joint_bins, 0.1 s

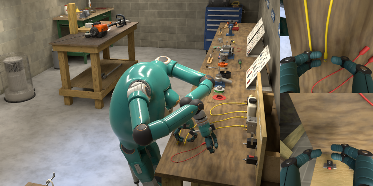R joints 37 78 -17 129 64 -91 -39, 438 -346 104, 41 -10 -90, 2 99 -10, 21, tips 0 -20 129, 12 18 130, -12 18 130. L joints 95 4 -78 96 80 -88 -68, 266 -158 18, 0 0 -100, 100 2 0, 21, tips 0 19 129, 12 -18 130, -12 -19 131. Torso joints 471. Base. Camera 520 -1679 954, -30 88 -38, 95 31 -3

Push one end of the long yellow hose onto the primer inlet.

128 128 128 128 128 128 128 42 128 128 128 128 128 128 128 128 128 127 128 127 127 127 129 128 41 128 128 128 128 128 128 128 128 128 128 128 128 128
